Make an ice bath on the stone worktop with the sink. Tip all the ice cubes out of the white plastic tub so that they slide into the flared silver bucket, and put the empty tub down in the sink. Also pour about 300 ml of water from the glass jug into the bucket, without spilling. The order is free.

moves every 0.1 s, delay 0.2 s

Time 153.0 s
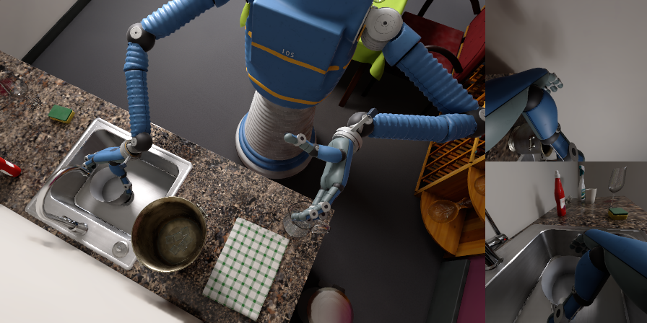C568 R345840353476581446409500540154t527462683i537688685m507688686r478689679e394749480 L534711319406475478484478596154t526536684i537315686m507314687r478313682e694741384

R502431503
R502431504500500500500
R504431508e493474508
R508434516499500500500e490476518
R512438525497500501500e488480526
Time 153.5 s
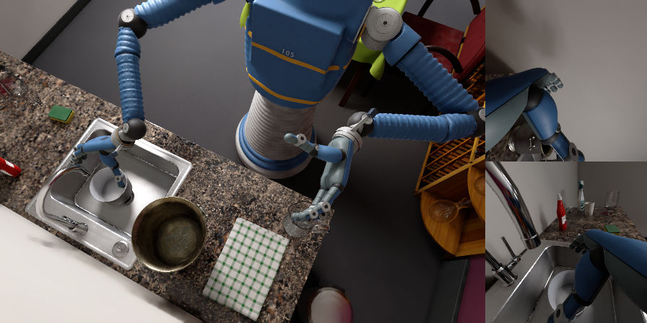C568 R346813354476581446409500541154t527462683i537688685m507688686r478690679e389737485 L534711319406475478484478596154t526536684i537315686m507314687r478313682e694741384

R515447532496500501500
R516456535496500501500
R515467532496499501500
R513476527
R509485518
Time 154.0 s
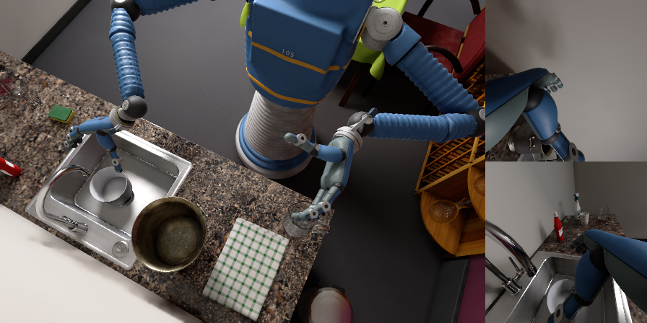C568 R351793365474577442409500541154t527462683i537688685m507688686r478690679e383729498 L534711319406475478484478596154t526536684i537315686m507314687r478313682e694741384

hold
R502496504500500500500
hold
R501498502
hold
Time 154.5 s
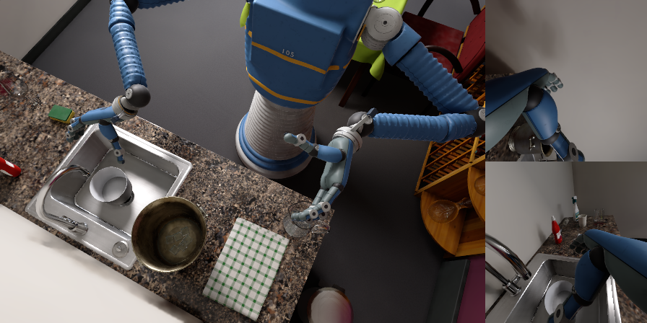C568 R353789369474577441408500540154t527462683i537688685m507688686r478690679e382728503 L534711319406475478484478596154t526536684i537315686m507314687r478313682e694741384

hold
hold
hold
hold
hold
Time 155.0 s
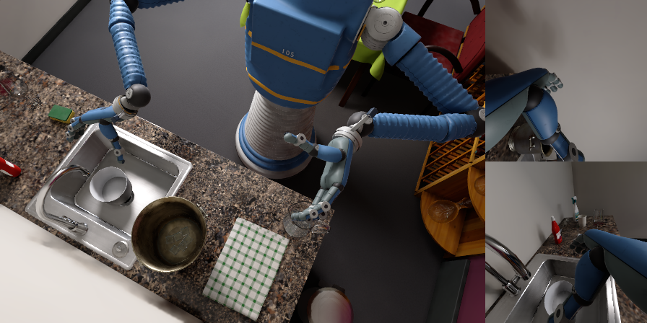C568 R353789370474577441408500540154t527462683i537688685m507688686r478690679e382728503 L534711319406475478484478596154t526536684i537315686m507314687r478313682e694741384

hold
hold
hold
hold
hold
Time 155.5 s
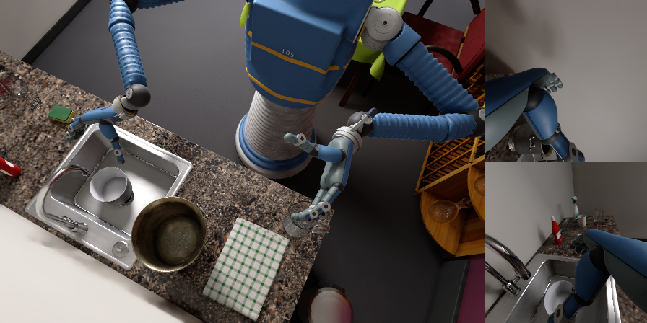C568 R353789370474577441408500540154t527462683i537688685m507688686r478690679e382728503 L534711319406475478484478596154t526536684i537315686m507314687r478313682e694741384

hold
hold
hold
hold
hold
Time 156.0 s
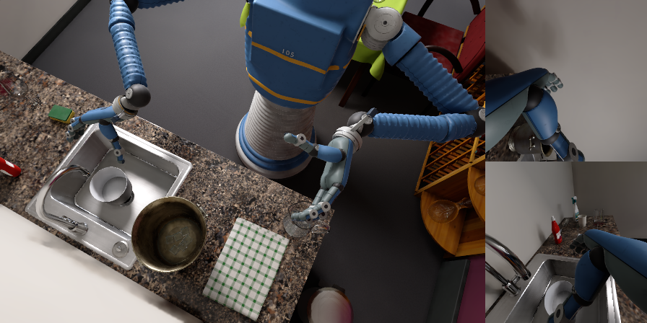C568 R353789370474577441408500540154t527462683i537688685m507688686r478690679e382728503 L534711319406475478484478596154t526536684i537315686m507314687r478313682e694741384

done
